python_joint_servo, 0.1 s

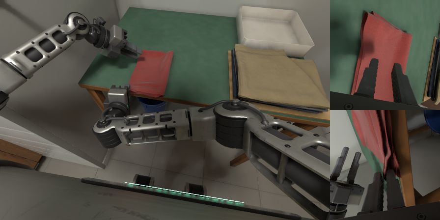R joints 52 -18 -104 76 -15 -89 -167, 422 195 805, 93 14 -34, -35 1 -94, 7. L joints 48 45 -49 79 -85 55 -161, 577 194 839, 39 -65 -65, -4 -72 70, 22. Torso joints 354. Base. Head 9 58. Camera 108 10 1212, 52 8 -85, 15 -99 0
right.servo_j([0.912, -0.305, -1.820, 1.328, -0.253, -1.559, -2.913])
right.gripper.move(0.007)
left.servo_j([0.845, 0.792, -0.852, 1.377, -1.484, 0.955, -2.811])
left.gripper.move(0.022)
torso.move(0.354)
base.move(0.000, 0.000, 0.000)
head.move(0.150, 1.018)

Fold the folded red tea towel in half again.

right.servo_j([0.914, -0.304, -1.818, 1.345, -0.252, -1.573, -2.918])
right.gripper.move(0.018)
